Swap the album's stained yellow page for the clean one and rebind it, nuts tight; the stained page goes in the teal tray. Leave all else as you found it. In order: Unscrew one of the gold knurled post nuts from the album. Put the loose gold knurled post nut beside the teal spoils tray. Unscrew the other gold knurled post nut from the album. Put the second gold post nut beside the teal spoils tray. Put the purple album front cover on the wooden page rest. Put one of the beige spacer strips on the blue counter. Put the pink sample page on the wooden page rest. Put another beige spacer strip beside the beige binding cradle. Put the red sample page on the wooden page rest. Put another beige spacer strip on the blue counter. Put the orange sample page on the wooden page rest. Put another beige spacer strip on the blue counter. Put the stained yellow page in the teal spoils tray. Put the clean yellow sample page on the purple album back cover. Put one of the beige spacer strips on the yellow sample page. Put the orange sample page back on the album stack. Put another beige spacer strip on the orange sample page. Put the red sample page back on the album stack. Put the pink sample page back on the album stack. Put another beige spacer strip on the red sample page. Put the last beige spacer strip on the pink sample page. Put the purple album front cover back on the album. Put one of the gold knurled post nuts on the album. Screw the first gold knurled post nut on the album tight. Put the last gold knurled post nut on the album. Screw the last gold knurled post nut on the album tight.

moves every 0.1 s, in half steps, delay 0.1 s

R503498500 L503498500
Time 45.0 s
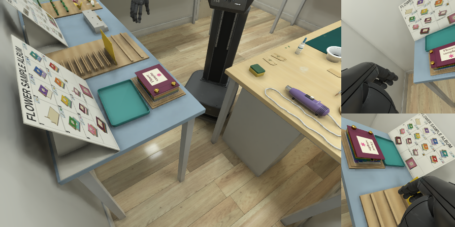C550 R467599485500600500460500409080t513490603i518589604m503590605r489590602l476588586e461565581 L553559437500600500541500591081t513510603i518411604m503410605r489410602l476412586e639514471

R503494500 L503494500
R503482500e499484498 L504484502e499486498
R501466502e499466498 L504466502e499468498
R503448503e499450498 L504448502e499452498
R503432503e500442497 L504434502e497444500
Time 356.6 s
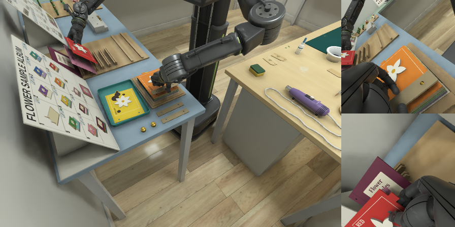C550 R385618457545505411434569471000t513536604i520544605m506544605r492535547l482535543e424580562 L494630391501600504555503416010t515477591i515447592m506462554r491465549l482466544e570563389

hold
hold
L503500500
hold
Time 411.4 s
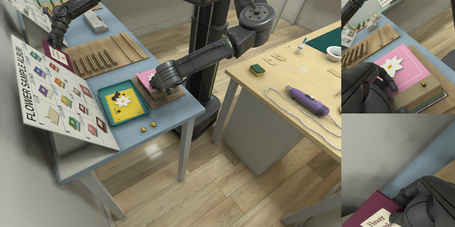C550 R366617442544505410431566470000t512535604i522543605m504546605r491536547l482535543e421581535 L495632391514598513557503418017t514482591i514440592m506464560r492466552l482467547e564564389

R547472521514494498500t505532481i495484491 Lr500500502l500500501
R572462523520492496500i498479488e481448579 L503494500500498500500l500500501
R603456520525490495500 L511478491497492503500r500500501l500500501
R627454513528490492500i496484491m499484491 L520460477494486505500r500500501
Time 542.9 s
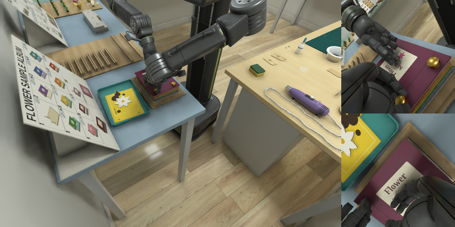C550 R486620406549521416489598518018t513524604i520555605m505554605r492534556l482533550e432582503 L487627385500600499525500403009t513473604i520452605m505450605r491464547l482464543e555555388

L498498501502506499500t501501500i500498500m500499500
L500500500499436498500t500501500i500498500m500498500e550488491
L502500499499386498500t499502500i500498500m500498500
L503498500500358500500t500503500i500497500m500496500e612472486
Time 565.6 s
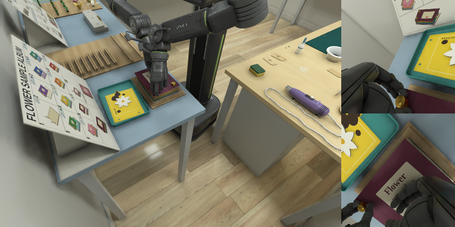C550 R486620406549521416489598518018t513524604i520555605m505555605r492534556l482533550e432582503 L487627385500600500508500600020t513478604i520450606m505442605r492466555l482467550e553549388

Lt501487497i499505498m500506498l501500498
Lt500492498m500503499r500500497l501500498
Lt500498500i499503500m500500501l501500498
Lt500497499i499504499m500501500r500500498
L500500500500512500500t500496499r500500498l500500498e504490499
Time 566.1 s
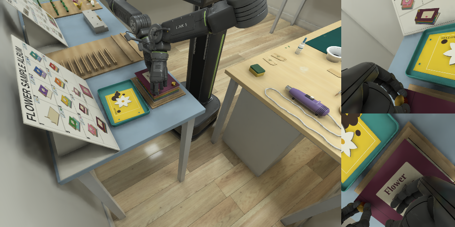C550 R486620406549521416489598518018t513524604i520555605m505555605r492534556l482533550e432582503 L487627386500600500508500600012t513473603i520451605m505446604r492466552l483467547e553549388

L500500500500554500500t500497499i500503499m500501500r500500498l500500498e533478496
L501500502501600502500t500498499i500502499m500499500r500500498
L503500503503634500500t500496499i500502499m501500500r500499498l500499499e604490496
L504500502500650500500t499494499m500501500l500499499e610498503
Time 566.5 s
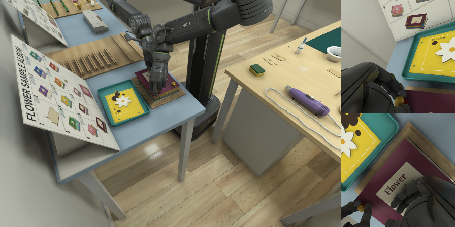C550 R486620406550521416489598518018t513524604i520555605m505555605r492534556l482533550e432582503 L486627386500600501539499592012t514474603i520452604m505446604r492466550l482467545e561546387

Rm500508501e501506504 L504502502500654500500t499493499i499502500r500499498l500499499e590494504
L504502502500650503500t499493498i499503499m500503499l500499499
L503500497501624504500t499493498i499504499l500499499
L502500496501592507500t499492498i500505499m500505499r499499499e466430503
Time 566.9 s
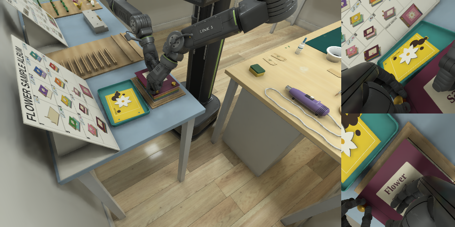C550 R486620406549521416489598518018t513524604i520555605m505555605r492534556l482533550e432582503 L487628387503600501591497542008t515471603i519453604m505447604r492465548l482465544e571545387

L498498491500566506500e467454502
Rm501508501 L497498490498556504500m500505499
L496498493498554504500t499491497m500506498
Re500504506 L498500494500562503500t497491497m500505499e531584500
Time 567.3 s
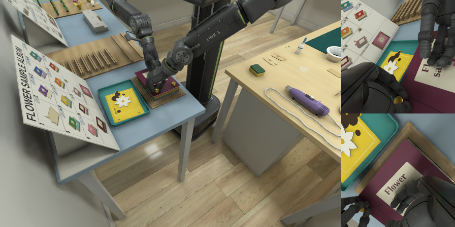C550 R486620406549521416489598518018t513524604i520555605m505554605r492534556l482533550e432582503 L487627386502600500600498497006t516471604i520455604m505448604r491464547l482465543e568537388

L499500496501588502500
L500500494501614502500
L499500496503636503500t494490497i499504499m500503499
L497500497504650505500e400548503
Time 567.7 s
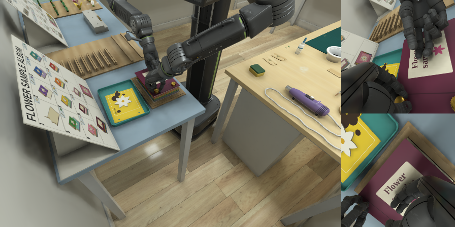C550 R486620406549521416489598518018t513524604i520555605m506555605r492534556l482533550e432582503 L487627386502600499589498455006t517471604i520454604m505449605r491464547l482465543e570550387

L496500498504654505500
Rm500508501 L494502500504648502500t495493497e358504516
L494500500503610500500t498497499i500502499m500502499
L494500500502560499500t501500500i500499500m500499500e428486511
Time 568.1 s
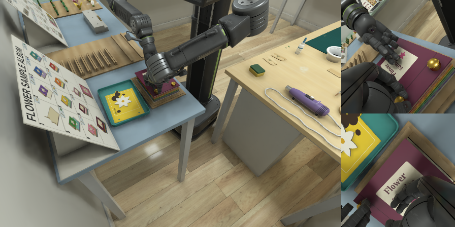C550 R486620406549521416489598518018t513524604i520555605m506555605r492534556l482533550e432582503 L488627385500600500520500402006t517471604i520455605m505448605r491464547l482465543e549555389

Rm500508501 L494500500500484500500t500501500i500498500
L496500501499420498500t499502500i500498500m500498500e565482490
L498500501497374500500t498503500i500497500m500497500
L498500501500352500500t498506500i500493500m500494500r500500501l500500501e620468490
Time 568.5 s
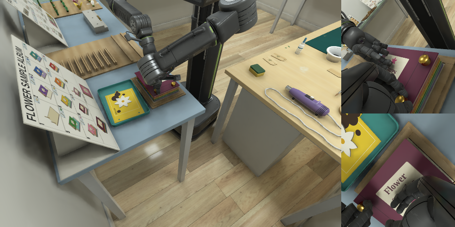C550 R486620406549521416489598518018t513524604i520555605m505554605r492534556l482533550e432582503 L487627385500600500519500402010t519472604i521453605m505447605r491464547l482465543e550553388

L498500501501344502500t497507501i501488501m500492501l500502502
L497500500501346502500t496505501i500487501m500493501r500501505l500501502
L497500503501372504500i499488501m500494501r500501503l501501504
L497500505502404506500i498491501
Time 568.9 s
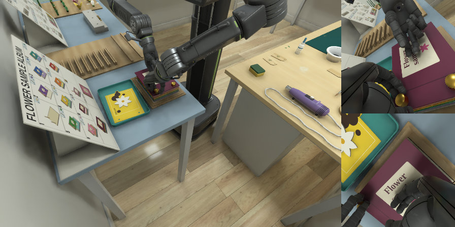C550 R486620406549521416489598518018t513524604i520555605m505554605r492534556l482533550e432582503 L487627385503600499590497456025t515479605i521443604m505440605r491465550l481466545e568544387

L497500505502432506500t499500500i498493501m500497501r500502503l500500503e483432504
L498500504503444503500e473440505
L500502506501450502500t500498500i500495501m500498501r500500504l500501502e484470503
L501502507503452500500t501497499i501498500m500499500
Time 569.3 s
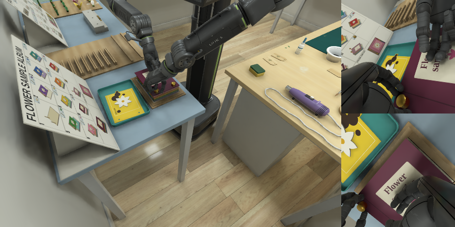C550 R486621406549521416489598518018t513524604i520555605m505554605r492534556l482533550e432582503 L487627385500600500600500492030t512480605i519438605m505437605r491467553l482466548e567537388

L499502508502442499500t502491498i501503499m500503499r500499501
L498502504500410500500t505488497i500506499m500506499r500500498l501500498
L497500500497378500500t507485497
L498500494496354501500t504493499i500503500r500500497e477570498
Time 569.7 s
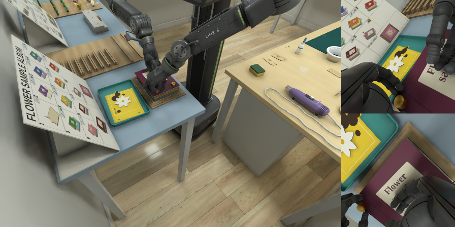C550 R486621406549522416489598519018t513524604i520555605m505554605r492534556l482533550e432582503 L487627386502600502597498522024t509475603i519439604m505438604r491466555l482467549e571542388

L498498491495344504500t502494499i500502500m500502500l501500498
L496500495497340503500t502493498i500502500m500503499r500500498e394524499
L496498498496354501500t501491497i500502500m500503499r500500498l500500498e374496503
L496498501494398500500i500502500r500500498l500500498
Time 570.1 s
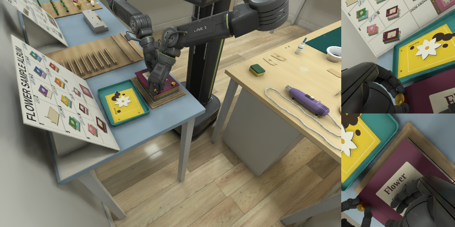C550 R486620406549521416489598518018t513524604i520555605m505554605r492534556l482533550e432582503 L487627386501600502551498586014t512471603i519444604m505443604r492467552l483467547e566551387

Lt502491497m500502500r500500498
L499498498r500500498l500499498
Lt504491498i500501500r500499498
Lt504490498m500503500
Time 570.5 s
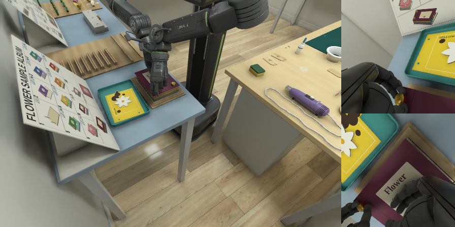C550 R486621406549521416489598518018t513524604i520555605m505554605r492534556l482533550e432582503 L487627386500600500509500600012t511470603i520446604m505445604r492467549l482466544e553550388

L499498498500498500500i500502500r500499499l500499499
Lr500499499
Li499503500
Lt503490496r500499499
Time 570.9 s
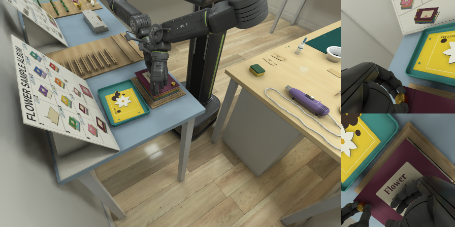C550 R486620406549521416489598518018t513524604i520555605m505554605r492534556l482533550e432582503 L487627386500600500508500600012t512470604i520446604m506445604r492465548l482465543e553550388

hold
Lr500499499
Li500502499
hold
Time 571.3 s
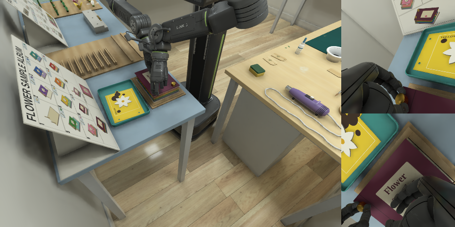C550 R486621406549521416489598518018t513524604i520555605m505554605r492534556l482533550e432582503 L487627386500600500508500600012t512470603i519446604m505446604r492464547l482465543e553550388

hold
L497500497500546500500e523474496
Rm500509500 L499500498501594502500m499503499
L500500500501632502500e602482497
L502500499501646502500t501489497i500501500e611496500
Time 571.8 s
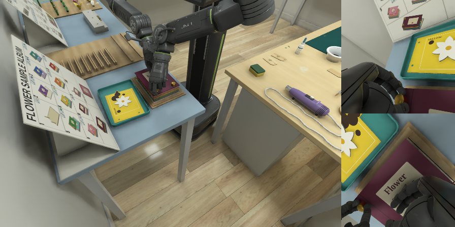C550 R486620406550521416489598518017t513524604i520555605m505554605r492534556l482533550e432582503 L487627386501600501536499593011t513470603i519447604m505446604r492464547l482465543e556547387

L502500499500646503500e599504505
Rm500510502e501506504 L502500499500644503500t498490497e565492505
L500500500500626506500m501503499
L497500497500602506500t498490497i500502500m501504499e490460501
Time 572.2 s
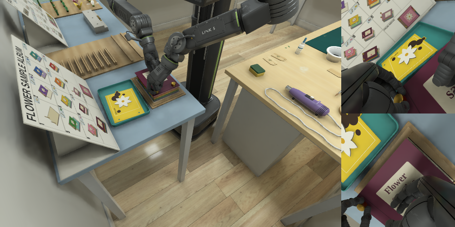C550 R486620406549521416489598518018t513524604i520555605m505555605r492534556l482533550e432582503 L488627386503600501595497531010t513469603i519447604m504445604r492464547l482465543e573545388

L496500495500582506500e483476499
Rm501508501 L495498494498572504500
L496500495498578504500
L495500497500594503500t496490496m500504498
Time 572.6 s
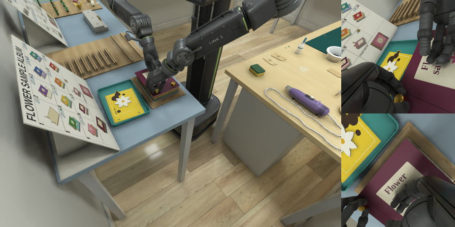C550 R486620406549521416489598518018t513524604i520555605m505555605r492534556l482533550e432582503 L488627386502600500600498493010t515469604i520448604m505446604r492464547l482465543e571542387

L494500500503612503500
L494500500503630503500
L496500501504642505500e408546500
Rm500508501 L494500502504648505500t494490496i500501500
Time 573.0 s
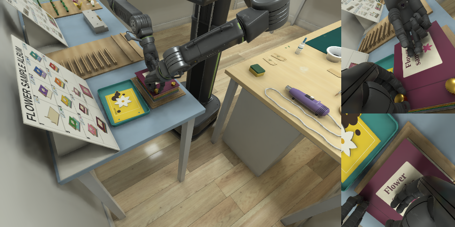C550 R486620406549521416489598518018t513524604i520555605m506555605r492534556l482533550e432581503 L488627385502600499577498437010t515469604i520448604m505446604r492464547l482465543e569551387

L493500504504644502500t496492497m500503499e370520511
L493498504504606502500t499497499m500501500e401508513
Lt502500500i500499500m500499500
Lt501501500i500498500
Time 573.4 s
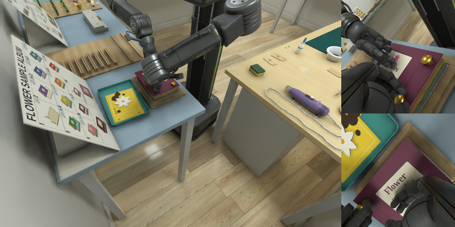C550 R486620406549522416489598519018t513524604i520555605m505555605r492534556l482533550e432582503 L487627385500600500515500401012t515471604i520448604m505446604r492464547l482465543e550555389

Lt499501500i500497500m500498500
Lt498501500i500497500m500497500
Lt498502500m500497500
Rm500508501 Li499500500m500499500
